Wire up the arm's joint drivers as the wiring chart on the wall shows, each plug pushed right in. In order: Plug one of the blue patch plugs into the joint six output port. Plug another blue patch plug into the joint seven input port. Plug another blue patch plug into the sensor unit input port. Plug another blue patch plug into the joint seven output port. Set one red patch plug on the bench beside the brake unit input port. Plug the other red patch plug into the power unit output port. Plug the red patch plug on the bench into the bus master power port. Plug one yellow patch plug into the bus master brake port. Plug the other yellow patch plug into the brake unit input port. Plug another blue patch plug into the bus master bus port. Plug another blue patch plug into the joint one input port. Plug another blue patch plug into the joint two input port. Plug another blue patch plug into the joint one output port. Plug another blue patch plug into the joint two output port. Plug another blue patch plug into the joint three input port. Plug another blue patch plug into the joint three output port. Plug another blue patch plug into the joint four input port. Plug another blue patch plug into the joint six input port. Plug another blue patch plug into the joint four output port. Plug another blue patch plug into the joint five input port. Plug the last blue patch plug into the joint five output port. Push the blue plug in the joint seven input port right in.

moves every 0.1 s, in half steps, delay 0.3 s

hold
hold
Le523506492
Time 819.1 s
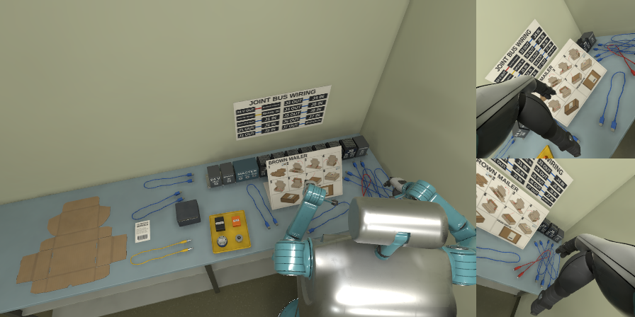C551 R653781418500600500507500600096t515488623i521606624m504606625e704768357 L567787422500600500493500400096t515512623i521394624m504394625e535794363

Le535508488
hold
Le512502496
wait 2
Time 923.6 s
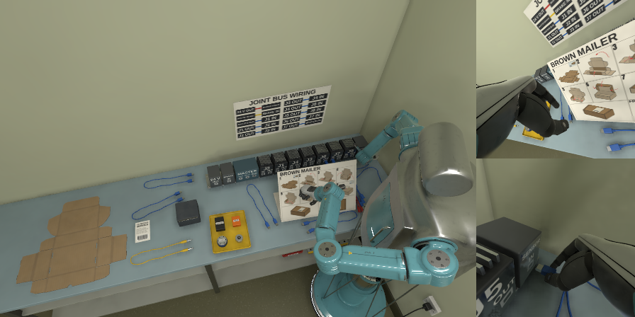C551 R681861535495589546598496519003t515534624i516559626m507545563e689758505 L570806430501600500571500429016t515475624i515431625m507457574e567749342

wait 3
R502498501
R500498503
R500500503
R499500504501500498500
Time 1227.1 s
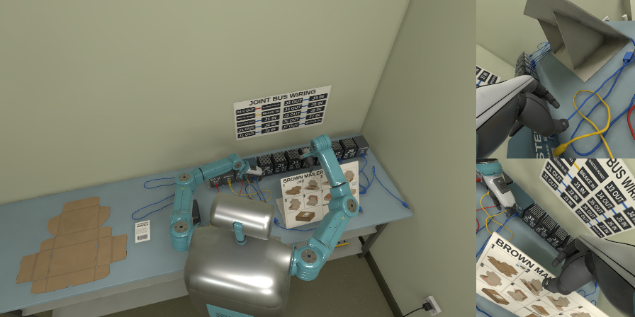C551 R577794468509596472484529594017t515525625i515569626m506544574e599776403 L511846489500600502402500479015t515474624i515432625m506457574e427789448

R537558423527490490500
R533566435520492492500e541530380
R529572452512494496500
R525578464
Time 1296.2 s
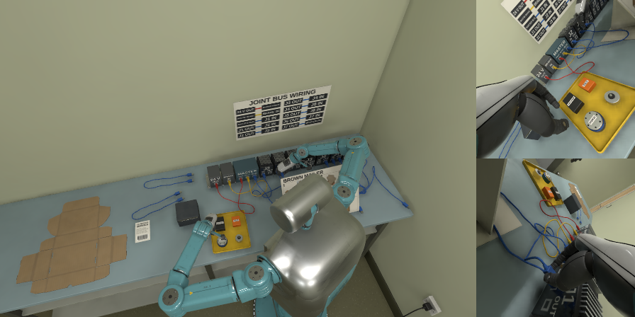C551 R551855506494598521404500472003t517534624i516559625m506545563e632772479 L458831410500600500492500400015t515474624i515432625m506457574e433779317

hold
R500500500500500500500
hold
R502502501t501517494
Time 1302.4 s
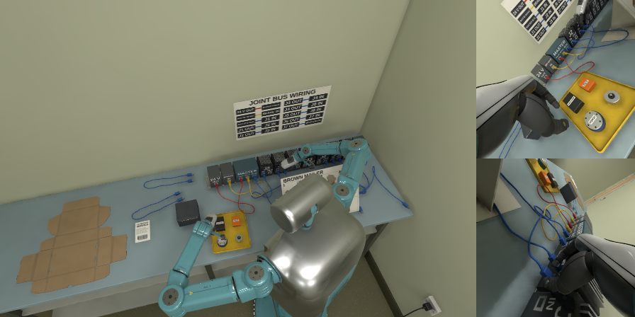C551 R556858515492597524403498477014t515526625i515568626m507543571e633775478 L457831410500600500492500400015t515474624i515432625m506457574e433779317

R436436462491514499500m499500502 L450508460499536502500
R426434460490516497500e467470519 L442508454500542500500
R421434456488516499500e458466522 L438508449502546501500
R419434455490518500500e451464521 L437508448502548501500
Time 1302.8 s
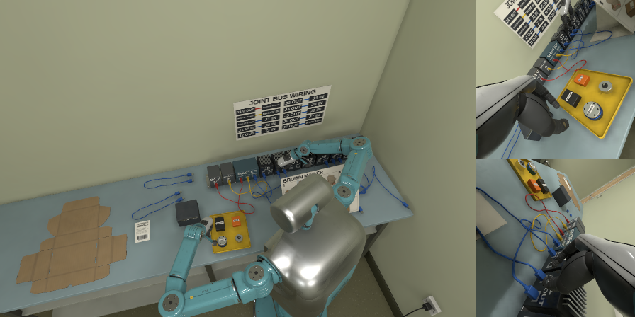C551 R549846509494597522401498483014t515526625i515568626m507543573e635772477 L451832405499600500475500403015t515474624i515432625m506457574e434778312

R419434455488518499500 L437510448500550503500
R419434455487518501500 L437508451500550503500
R419434455489516502500 L437510451500548503500
R419432455489516502500 L437510451502548501500
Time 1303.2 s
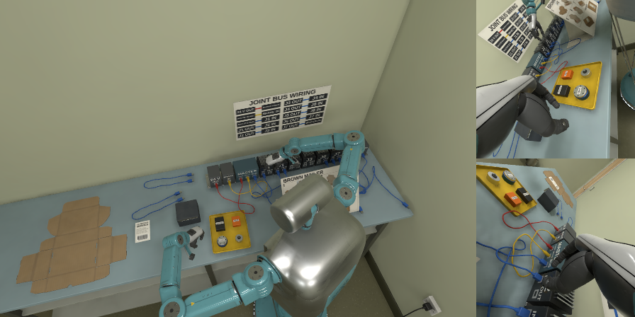C551 R532832499497599515400498496014t515526625i515568626m506543574e626765481 L438834394499600501445500417015t515474624i515432625m506457574e436777306

R421434456489518502500e429452506 L438510449500546500500
R429442462490516500500e434458503 L445508456499542502500
R441452468492512501500e444470500 L453506462499536502500
R460464477494508501500e462478498 L467504474499526502500
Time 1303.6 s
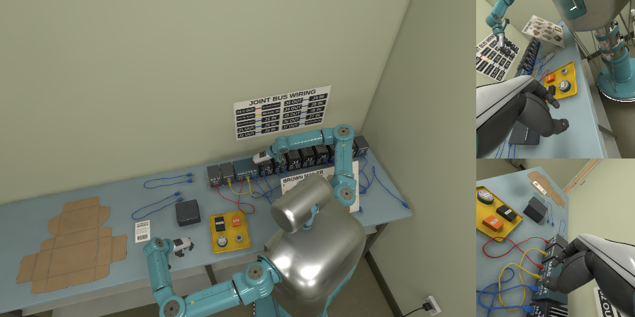C551 R515818489498600507400498508014t515526625i515568626m506543574e612758485 L424836383499600503419501441015t515474624i515432625m506457574e435779307

R474476484496506502500e475484497 L480502483499516502500
R486490492 L490500493499508502500
hold
L500500500
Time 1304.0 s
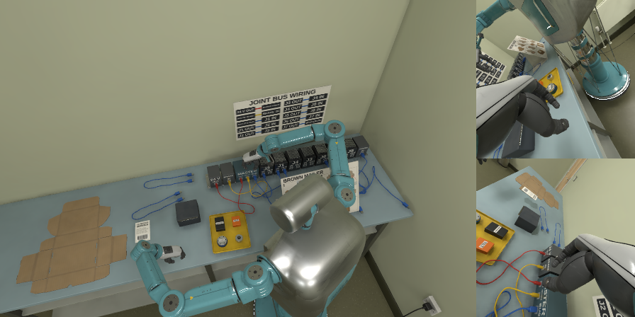C551 R504808483498600502401498517014t515526625i515568626m506543574e600750485 L415837375500600504408501461015t515474624i515432625m506457574e434780313

R502500501
hold
hold
L498502499
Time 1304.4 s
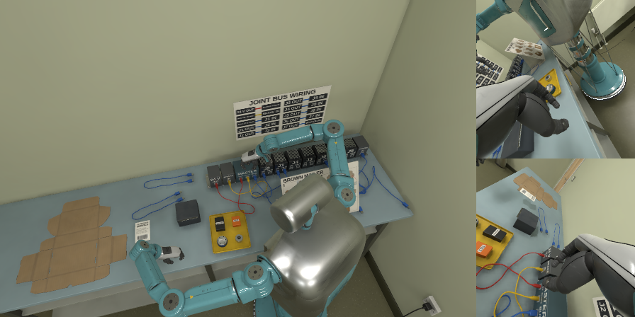C551 R502808482498600501402498518014t515526625i515568626m506543574e599749484 L415837375499600503407501463015t515474624i515432625m506457574e434780314

hold
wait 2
B501503496
B505512483
R498500499 B510524466
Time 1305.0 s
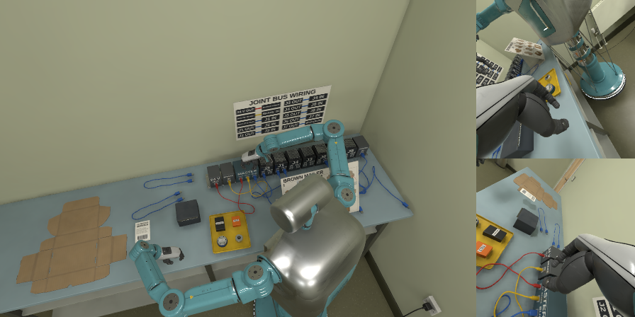C551 R502808482498600501402498517014t515526625i515568626m506543574e599749484 L414837375499600503407501463015t515474624i515432625m506457574e434780314

B515535451
B518541441
B520543437
B519541440
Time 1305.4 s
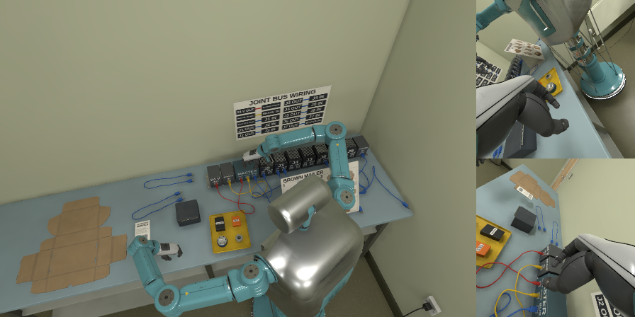C551 R504808483497600501403497523014t515526625i515568626m506543574e600749480 L411837380499600503405500468015t515474624i515432625m506457574e426780319

B515535449
L500500500 B511525463
B506513480
B502506490
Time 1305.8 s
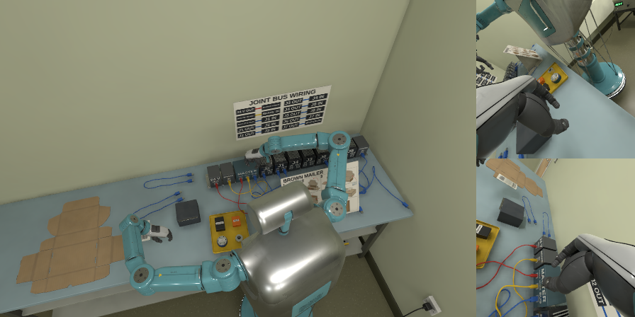C551 R508808486498600502409497540014t515526625i515568626m506543574e602749465 L396837403500600503401501486015t515474624i515432625m506457574e401780339

B500511484
B501524467
B503536451
B505543442
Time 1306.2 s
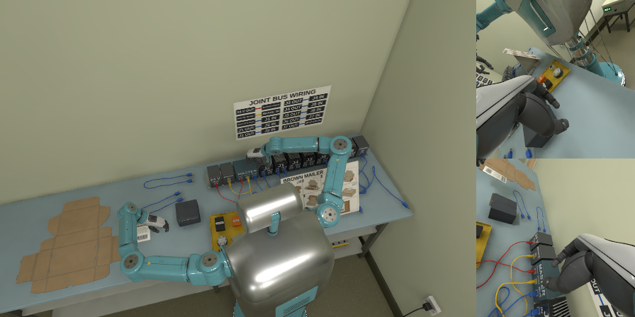C551 R510808487498600502412498548014t515526625i515568626m506543574e602749459 L392837413500600503400501494015t515474624i515432625m506457574e391780349

B505546438
B505544439
B504538447
B503529460
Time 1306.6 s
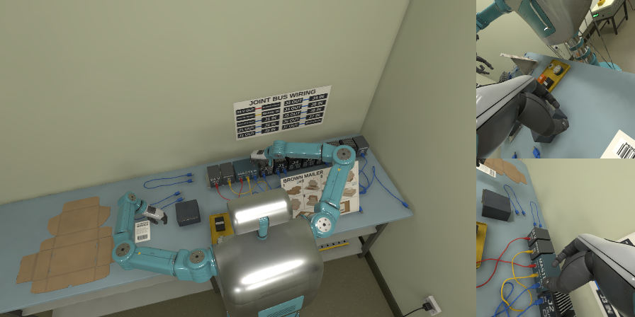C551 R514808484499600502419497559014t515526625i515568626m506543574e602749443 L388837426501600503400501508015t515474624i515432625m506457574e379780363

B501517477
L503498500502500501500 B500507489
B498509486
B495520471
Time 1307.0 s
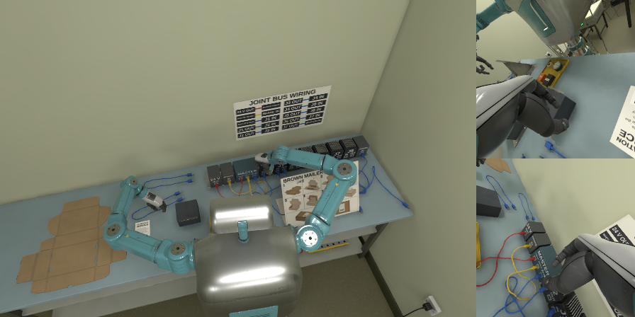C551 R519808479499600503430497571014t515526625i515568626m506543574e599749425 L384837443501600503403501524015t515474624i515432625m506457574e365780382

B492532454
B491541442
B490545437
B490544439
